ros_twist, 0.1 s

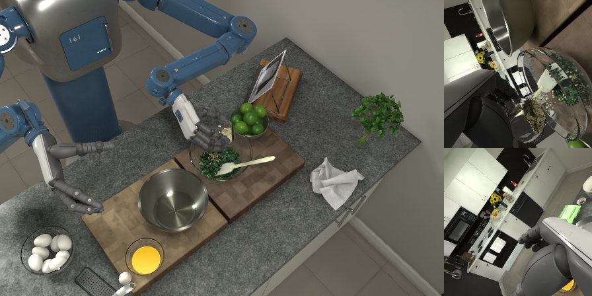R 758 -262 459, 68 71 -16, 67 -70 -23, 136, tips 21 -15 175, 30 148 177, 6 149 178, -18 150 173, -40 147 146. L 723 187 228, 58 74 -35, -74 65 16, 90, tips 22 -11 177, 29 -125 178, 6 -121 178, -18 -116 173, -39 -119 155. Camera 1333 -397 1390, -40 39 -83, 64 76 5

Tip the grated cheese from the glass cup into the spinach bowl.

right_twist: {linear: {x: 0.000, y: 0.000, z: 0.000}, angular: {x: 0.00, y: 0.00, z: 0.00}}
right_gripper: {position: 0.136}
right_thumb: {thumb_x: 0.000, thumb_y: 0.000, thumb_z: 0.000}
right_index: {index_x: 0.000, index_y: 0.000, index_z: 0.000}
right_middle: {middle_x: 0.000, middle_y: 0.000, middle_z: 0.000}
right_ring: {ring_x: 0.000, ring_y: 0.000, ring_z: 0.000}
right_little: {little_x: 0.000, little_y: 0.000, little_z: 0.000}
left_twist: {linear: {x: -0.018, y: -0.021, z: 0.003}, angular: {x: 0.30, y: -0.44, z: -0.30}}
left_gripper: {position: 0.075}
left_thumb: {thumb_x: 0.000, thumb_y: 0.000, thumb_z: 0.000}
left_index: {index_x: 0.000, index_y: 0.000, index_z: 0.000}
left_middle: {middle_x: 0.000, middle_y: 0.000, middle_z: 0.000}
left_ring: {ring_x: 0.000, ring_y: 0.000, ring_z: 0.000}
left_little: {little_x: 0.000, little_y: 0.000, little_z: 0.000}
